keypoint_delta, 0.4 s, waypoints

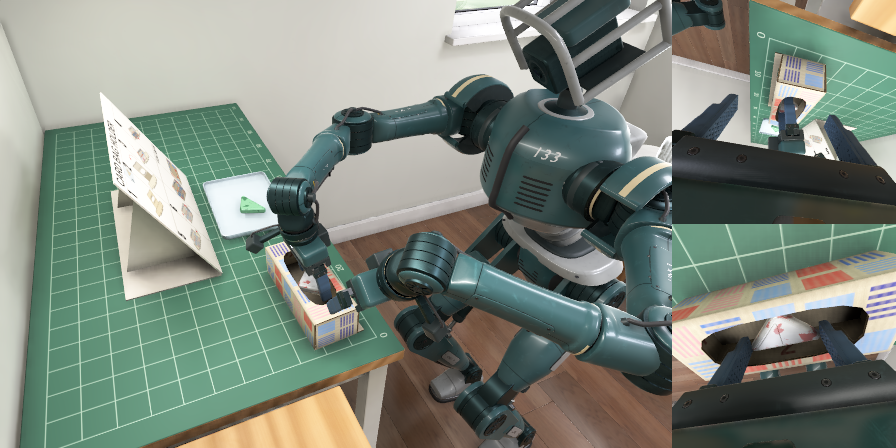R -25 644 671, 19 98 9, -47 1 88, 85. L 63 552 541, -28 80 53, -89 0 -46, 110. Base. Camera 698, 2 60 80, 100 -3 0

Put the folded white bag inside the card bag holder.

R501534500496501504501501495 L500500500 B500500500
